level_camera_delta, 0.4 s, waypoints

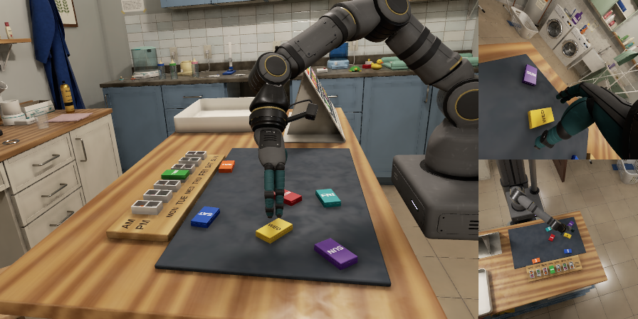R 44 263 525, -2 100 1, -13 1 -99, 76, tips 13 -5 105, 20 83 106, 6 84 106. Base. Camera 332, -2 34 94, 100 6 0

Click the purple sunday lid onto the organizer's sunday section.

R576511420500432498501t500500500i500500500m500501500 B500500500
